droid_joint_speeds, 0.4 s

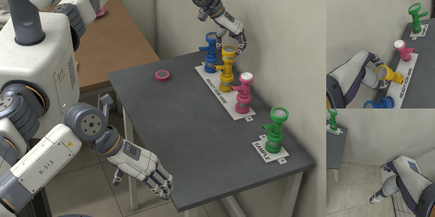R joints 110 89 -79 135 85 -86 47, 400 -330 318, 0 0 -100, 100 0 0, 96, tips 15 -12 123, 21 106 124, 4 106 125, -13 107 122, -28 104 102. L joints 107 76 -111 96 85 -49 15, 579 434 186, 1 0 -100, -99 14 -1, 48, tips 14 -12 124, 24 -75 125, 7 -76 125, -10 -43 56, -22 -42 51. Torso joints 740. Base. Camera 561 -1046 1186, -11 74 -66, 99 14 -1

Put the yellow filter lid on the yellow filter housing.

[0.00, 0.00, 0.00, 0.00, 0.00, 0.00, 0.00, 0.00, 0.000, 0.000, 0.000, 0.000, 0.000, 0.000, 0.000, 0.000, 0.000, 0.000, 0.000, 0.000, 0.000, 0.000, 0.000, -0.02, -0.03, 0.00, -0.04, 0.06, 0.00, -0.02, 0.65, 0.003, 0.000, 0.000, 0.000, 0.000, 0.000, 0.000, 0.000, 0.000, 0.000, 0.000, 0.000, 0.000, 0.000, 0.000, 0.000, 0.000, 0.000, 0.000]
